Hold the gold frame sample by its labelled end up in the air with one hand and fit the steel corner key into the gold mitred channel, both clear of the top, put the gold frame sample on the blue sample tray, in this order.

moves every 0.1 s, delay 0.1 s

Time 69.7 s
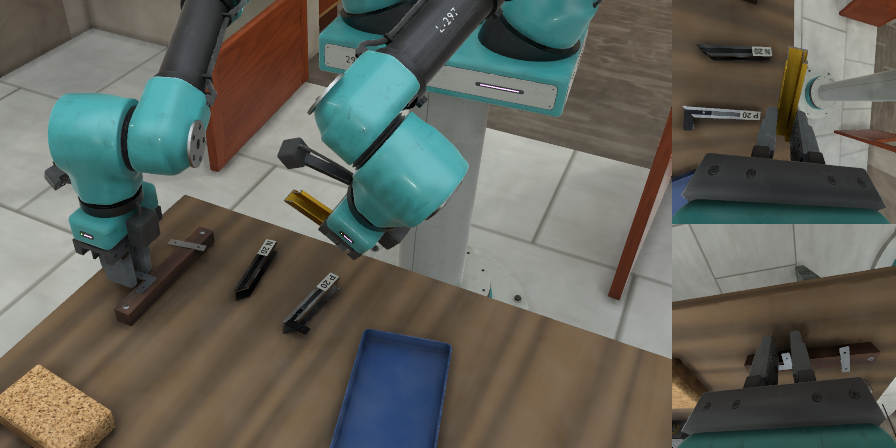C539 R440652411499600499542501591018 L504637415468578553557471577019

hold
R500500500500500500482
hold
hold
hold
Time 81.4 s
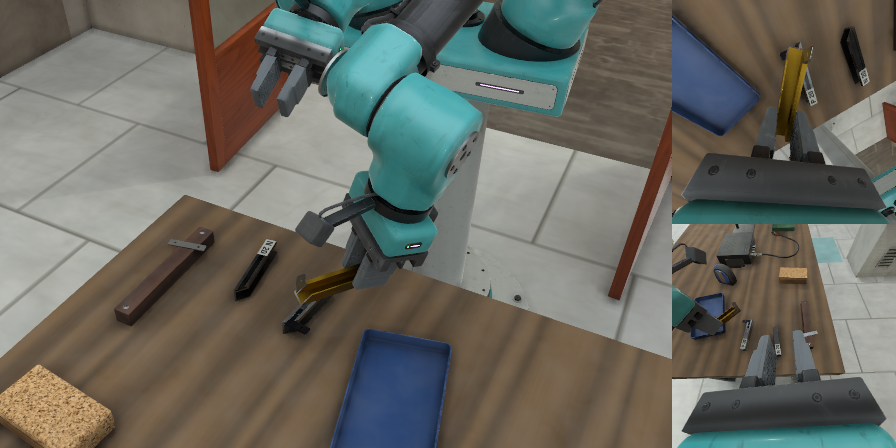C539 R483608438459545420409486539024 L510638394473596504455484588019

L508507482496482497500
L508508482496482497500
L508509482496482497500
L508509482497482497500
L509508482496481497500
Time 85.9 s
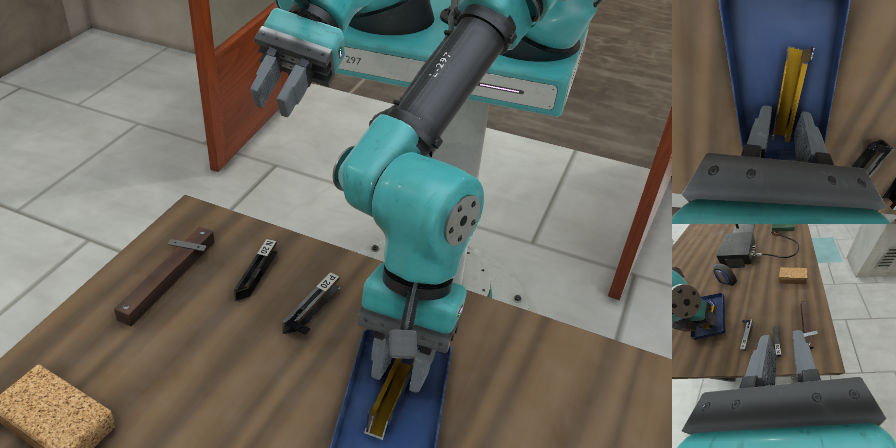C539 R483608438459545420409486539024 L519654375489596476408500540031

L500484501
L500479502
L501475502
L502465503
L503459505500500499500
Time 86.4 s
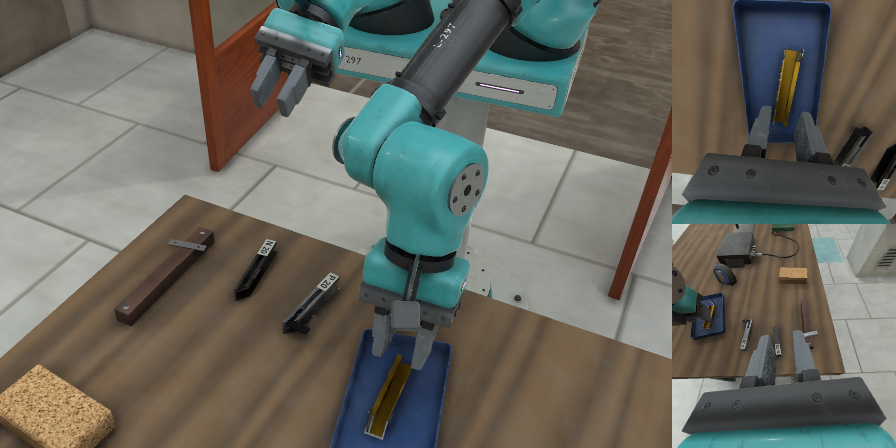C539 R483608438459545420409486539024 L520643375489596476408500540031

L502454506
L502456506
L502466504
L502478502
L500490501
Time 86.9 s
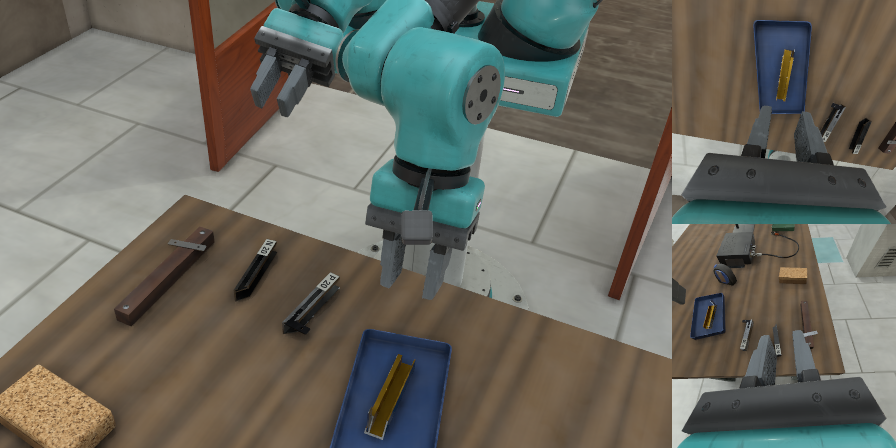C539 R483608438459545420409486539024 L521622378490596476408500540031

hold
hold
hold
hold
hold
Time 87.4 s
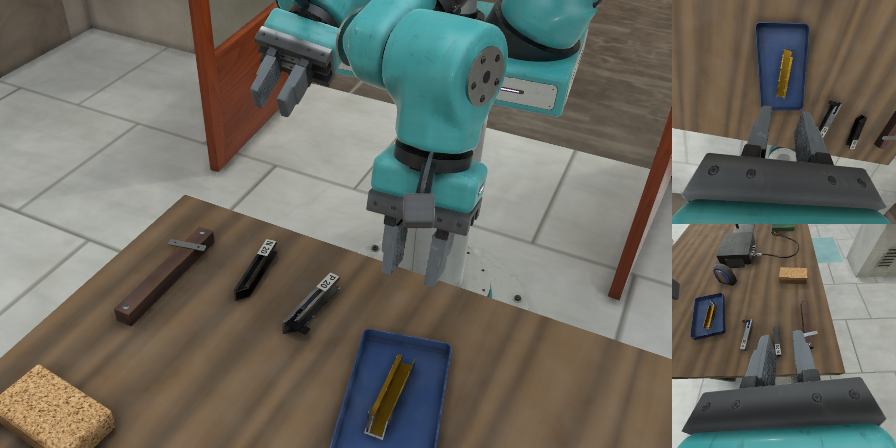C539 R483608438459545420409486539024 L521620378490596476408500540031

hold
hold
hold
hold
hold
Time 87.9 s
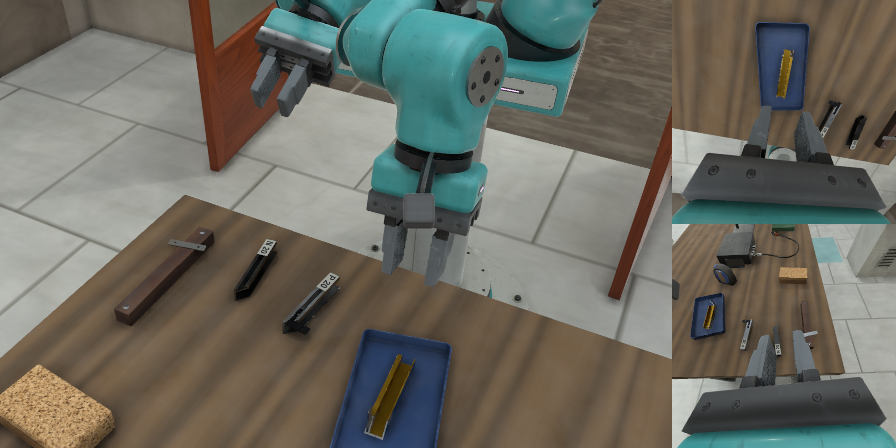C539 R483608438459545420409486539024 L521620378490596476408500540031

done
